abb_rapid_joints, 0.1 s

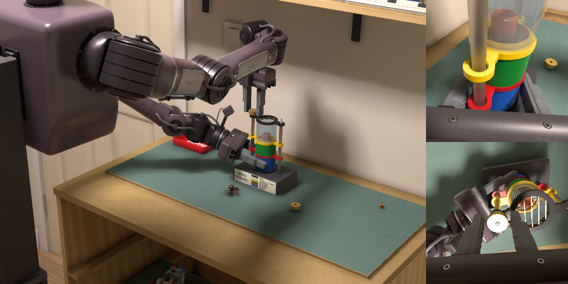R joints 66 -12 7 30 -66 -103 -105, 657 -56 216, 0 0 -100, -3 -100 0, 33. L joints 60 6 -110 36 16 31 -102, 656 -101 78, 36 -88 -31, -93 -37 0, 54. Torso joints 865. Base. Camera -756 -1175 910, 68 61 -40, 67 -74 0
T_ROB_R: MoveAbsJ [65.8,-12.0,7.3,29.8,-66.1,-102.7,-105.0], vmax, fine, tool0;
T_ROB_R: g_MoveTo 33.2;
T_ROB_L: MoveAbsJ [59.7,6.2,-110.3,36.3,16.2,30.6,-102.2], vmax, fine, tool0;
T_ROB_L: g_MoveTo 54.4;
Set_torso [865.4];
Set_base [0.0,0.0,0.0];

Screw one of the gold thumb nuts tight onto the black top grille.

T_ROB_R: MoveAbsJ [69.8,-10.3,4.0,22.9,-70.9,-97.7,-125.7], vmax, fine, tool0;
T_ROB_L: MoveAbsJ [59.5,5.9,-110.2,35.6,16.2,31.0,-102.2], vmax, fine, tool0;
T_ROB_L: g_MoveTo 44.6;
Set_base [0.0,-0.1,0.0];
